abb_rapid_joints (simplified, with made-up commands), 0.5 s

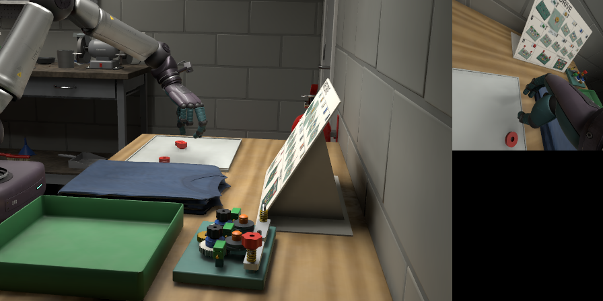R joints -54 35 2 78 -41 70 102, 468 380 101, 0 0 -100, 85 -53 0, 40, tips 15 20 124, 24 74 126, 7 75 125, -10 40 66, -21 39 59. Torso joints 565. Base. Camera 733 -1094 412, -11 97 -24, 99 11 2
MoveAbsJ [-53.6,35.1,1.5,78.2,-40.8,70.1,102.3], v10, fine, tool0;
g_MoveTo 39.7;
Set_thumb [14.8,19.6,124.2];
Set_index [23.7,74.0,125.6];
Set_middle [6.7,74.5,125.0];
Set_ring [-9.6,40.2,66.0];
Set_little [-21.0,39.2,59.4];
Set_torso [565.3];
Set_base [0.0,0.0,0.0];

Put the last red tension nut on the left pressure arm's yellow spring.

MoveAbsJ [-63.8,54.5,4.4,49.3,-40.1,85.2,106.0], v300, fine, tool0;
g_MoveTo 39.3;
Set_thumb [14.1,19.9,124.3];
Set_index [23.7,74.5,125.6];
Set_middle [6.7,74.3,124.9];
Set_ring [-9.7,40.3,65.8];
Set_little [-21.1,39.2,59.2];
